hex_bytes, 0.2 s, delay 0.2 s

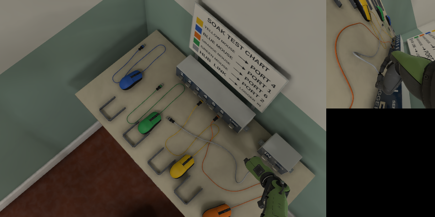R 372 1333 237, 33 89 30, -67 0 74, 2, tips 19 35 107, 21 58 108, 6 46 62, -10 43 56. Base. Camera 1376, -1 94 35, 100 1 0

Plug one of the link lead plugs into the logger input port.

7E180181B7F57B27F3FFF800800800800800800800800800800800800800800800
